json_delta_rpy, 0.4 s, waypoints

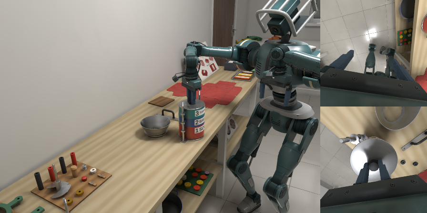R 510 -172 1001, 0 0 -100, -10 -100 0, 27. L 313 161 1061, 0 0 -100, 0 -100 0, 110. Base. Camera 1310 793 1526, -49 -77 -40, -83 55 -5

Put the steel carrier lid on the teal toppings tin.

{"right": {"rotation": {"roll": 0.1, "pitch": 0.2, "yaw": 0.0}, "grip": 0.34}, "left": {"position": {"x": 0.9, "y": -0.1, "z": 0.1}}}
